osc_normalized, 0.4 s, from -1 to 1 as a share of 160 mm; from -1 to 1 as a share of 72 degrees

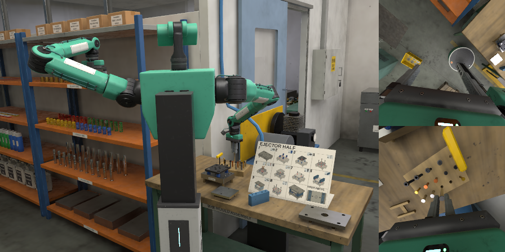R 672 -265 131, 0 0 -100, 68 73 0, 14. L 301 504 642, 0 0 -100, 0 -100 0, 110. Base. Camera -1424 -196 773, 97 11 -22, 10 -99 -4

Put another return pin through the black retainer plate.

[-0.294, 0.197, 0.224, 0.000, 0.000, 0.000, 1.00, 0.000, 0.000, 0.000, 0.000, 0.000, 0.000, -1.00, 0.000, 0.000, 0.000]
